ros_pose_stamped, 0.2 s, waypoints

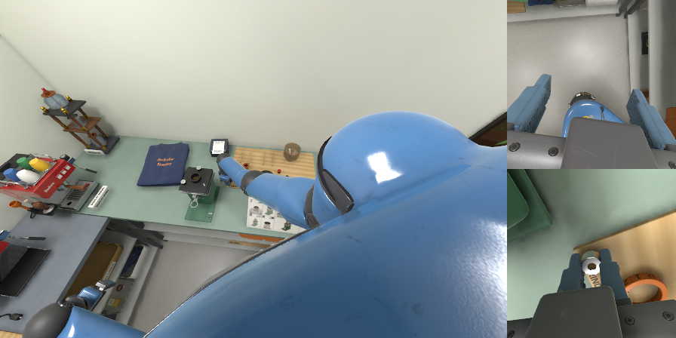R 600 -253 836, 0 0 -100, 56 -83 0, 22. L 376 387 1032, 29 18 -94, 50 -86 -1, 94. Base. Head -38 55. Camera 88 -44 1741, 45 -35 -82, -62 -79 0
right_pose: {position: {x: 0.6001, y: -0.2535, z: 0.8358}, orientation: {x: 0.957, y: 0.291, z: 0.001, w: 0.000}}
right_gripper: {position: 0.0222}
left_pose: {position: {x: 0.3764, y: 0.3866, z: 1.0317}, orientation: {x: -0.951, y: -0.255, z: -0.166, w: 0.048}}
left_gripper: {position: 0.0940}
base: {forward: 0.0000, left: 0.0000, turn_left: 0.000}
head: {pan: -0.663, tilt: 0.960}

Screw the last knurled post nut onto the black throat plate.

right_pose: {position: {x: 0.5961, y: -0.2504, z: 0.8662}, orientation: {x: 0.949, y: 0.316, z: 0.006, w: -0.009}}
right_gripper: {position: 0.0140}
left_pose: {position: {x: 0.3761, y: 0.3866, z: 1.0318}, orientation: {x: -0.951, y: -0.255, z: -0.167, w: 0.048}}
base: {forward: 0.0001, left: 0.0001, turn_left: 0.000}
